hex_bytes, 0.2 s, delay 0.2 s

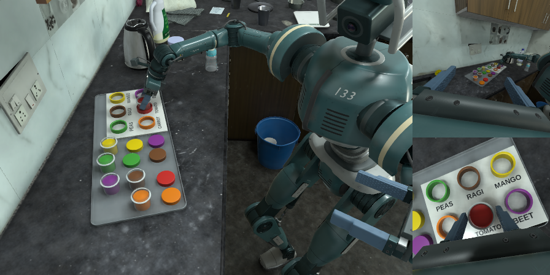R -246 738 1034, -46 89 -3, -8 -1 100, 64. L 224 412 318, -79 7 61, 61 16 78, 110. Base. Camera 1652, -1 67 74, 100 1 0

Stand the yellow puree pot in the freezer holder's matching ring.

8467576B880E7FF7E86A9800800800800800800000800800800
